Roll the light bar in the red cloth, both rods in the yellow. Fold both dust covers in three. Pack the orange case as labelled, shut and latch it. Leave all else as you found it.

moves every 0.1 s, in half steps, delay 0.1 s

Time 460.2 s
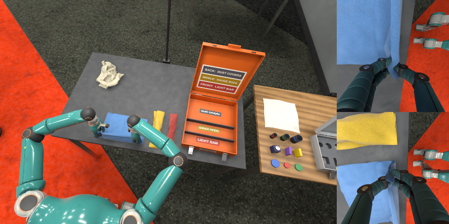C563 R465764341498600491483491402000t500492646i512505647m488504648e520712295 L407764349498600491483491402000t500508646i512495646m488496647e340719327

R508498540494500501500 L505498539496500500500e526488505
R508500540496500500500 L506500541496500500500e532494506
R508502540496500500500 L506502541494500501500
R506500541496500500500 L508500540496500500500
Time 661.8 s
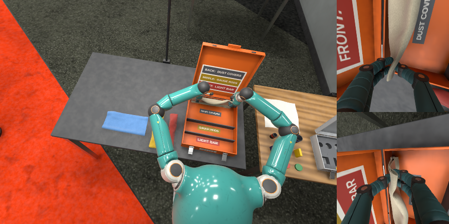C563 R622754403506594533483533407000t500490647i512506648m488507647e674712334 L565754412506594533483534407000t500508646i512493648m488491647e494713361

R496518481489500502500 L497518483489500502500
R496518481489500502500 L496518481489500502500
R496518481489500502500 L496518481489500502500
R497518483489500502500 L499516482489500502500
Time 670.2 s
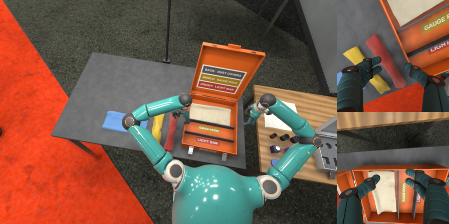C563 R635738366502600506482506402056t500463645i512536647m488536646e690703318 L532750366500600500577500436050t500534645i512467647m488467647e463703340

R517498494 L471518483498466501500
R516498492 L470516481500466500500
R515498493 L470516481500466500500
R515496493e508492486 L470516481500466500500
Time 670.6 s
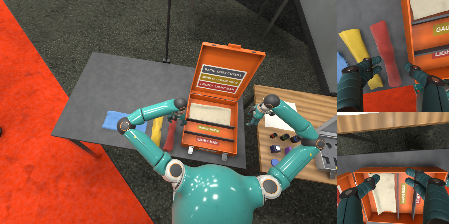C563 R639738364501600507482507402056t500463645i512536647m488536646e693703314 L525754361500600500592500461050t500534645i512467647m488467647e456704333

R515496493502500499500 L473516482500466500500
R513496494 L474514483500468500500
R510498497 L482510490500480500500
L493504497500492500500
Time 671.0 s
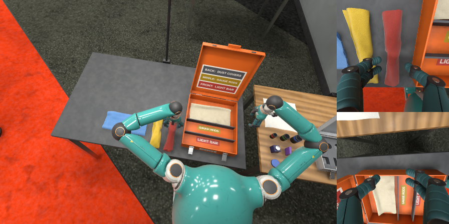C563 R642737363502600508482508402056t500463645i512536647m488536646e694702312 L520757358500600500598500480050t500534645i512467647m488467647e452704327

hold
hold
L502514499
L503528498
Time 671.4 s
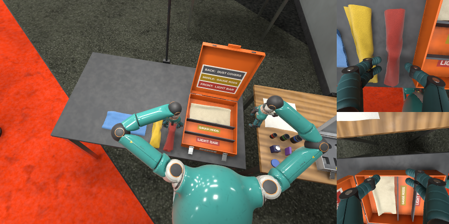C563 R642737363502600508482508402056t500463645i512536647m488536646e695702311 L520757358500600500598500482050t500534645i512467647m488467647e452704327

L503536498498498501500
L502536499
L502534499
L501534497
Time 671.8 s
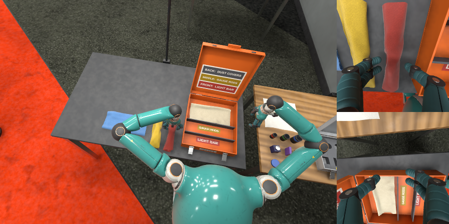C563 R642737363502600508482508402056t500463645i512536647m488536646e695702312 L520765357500600499599500483050t500534645i512467647m488467647e452707328

L501536497
L502536499
L500536500
L500534500e498502501
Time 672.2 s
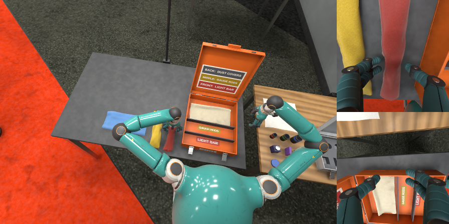C563 R642737363502600508482508402056t500463645i512536647m488536646e695702312 L521772357500600499598500483050t500534645i512467647m488467647e452708328

L500522500
hold
hold
hold
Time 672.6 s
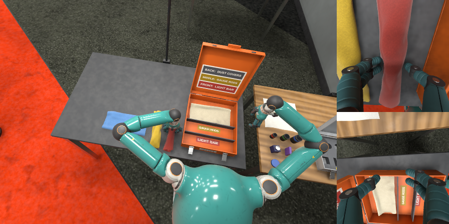C563 R642737363502600508482508402056t500463645i512536647m488536646e695702312 L521776357500600499599500483050t500534645i512467647m488467647e452709329

Lt500495500i500505500m500505500
hold
Li500505500m500505500
Lt500495500i500505500m500505500
Lt500495500i500505500m500505500
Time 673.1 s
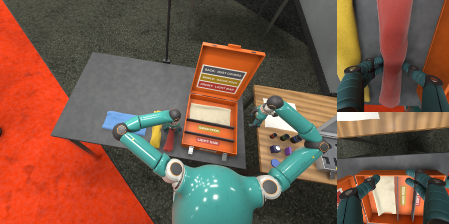C563 R642737363502600508482508402056t500463645i512536647m488536646e695702312 L521776357500600499599500483041t500530645i512472647m488472647e452709329

Lt500495500i500505500m500505500
Lt500495500i500505500m500505500
Lt500495500i500505500m500505500
Lt500495500i500505500m500505500
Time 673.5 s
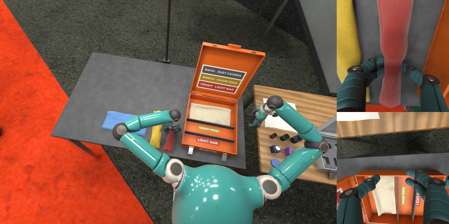C563 R642737363502600508482508402056t500463645i512536647m488536646e695702311 L521776357500600499599500483029t500524645i512478647m488477647e452709329

Lt500495500i500505500m500505500
Lt500494500i500506500m500506500
Lt500499499i500507499m500507499
Lt500499499i500504499m500503499
Lt500490497i500508497m500508497
Lt500482495i500512496m500512496
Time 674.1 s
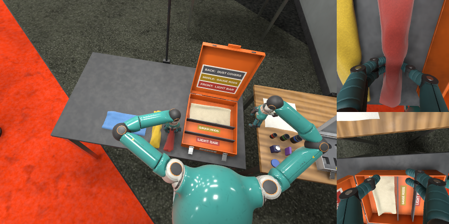C563 R642737363502600508482508402056t500463645i512536647m488536646e695702311 L521776357500600499599500483028t500525646i512480648m488480648e452709329

Lt500477492i500516494m500516494
Lt500478492
hold
hold
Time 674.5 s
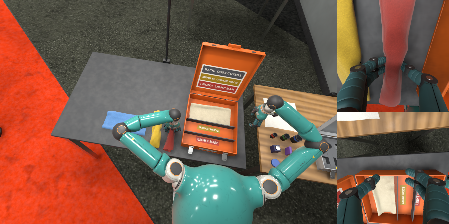C563 R642737363502600508482508402056t500463645i512536647m488536646e695702311 L521776357500600499599500483026t500523646i512480647m488480647e452709329

hold
hold
L500500500
hold
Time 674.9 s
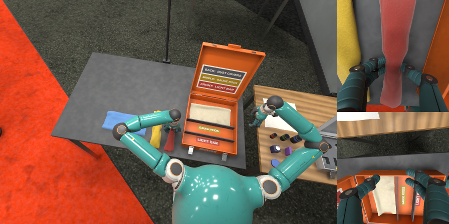C563 R642737363502600508482508402056t500463645i512536647m488536646e695702312 L520776357500600499598500483026t500522646i512479647m488479647e452709329

hold
hold
hold
hold
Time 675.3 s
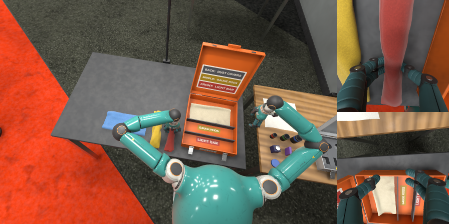C563 R642737363502600508482508402056t500463645i512536647m488536646e695702312 L521776357500600499598500483025t500521646i512479647m488479647e452709329

hold
hold
hold
hold
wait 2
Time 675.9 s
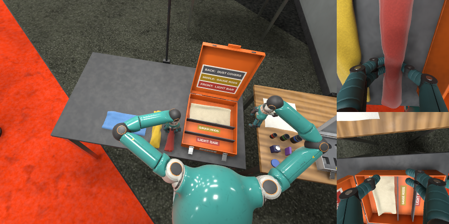C563 R642737363502600508482508402056t500463645i512536647m488536646e695702311 L521776357500600499599500483025t500521646i512479647m488479646e452709329

hold
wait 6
L500490500
L502480499502498499500
L502474499
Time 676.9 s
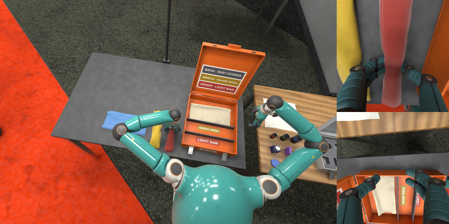C563 R642737363502600508482508402056t500463645i512536647m488536646e695702311 L521775357500600499599500483025t500521646i512480647m488479647e452709329

L502472499
L503474501
L502476499
L502476499
